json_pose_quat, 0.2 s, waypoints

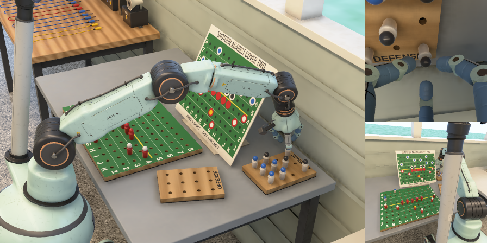R 687 -165 91, 29 13 -95, 46 85 25, 29, tips 0 -23 147, 20 11 147, -20 11 146. Base. Camera -284 -1264 1092, 39 74 -55, 89 -46 1
{"arm": {"position": [0.687, -0.165, 0.091], "rotation": [0.126, 0.255, 0.954, 0.100], "gripper": 0.029, "thumb": [0.000, -0.023, 0.147], "index": [0.020, 0.011, 0.147], "middle": [-0.020, 0.011, 0.146]}, "base": [0.000, 0.000, 0.000]}

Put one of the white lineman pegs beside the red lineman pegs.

{"arm": {"position": [0.695, -0.163, 0.074], "gripper": 0.023, "thumb": [0.000, -0.017, 0.147], "index": [0.015, 0.008, 0.147], "middle": [-0.015, 0.008, 0.146]}}
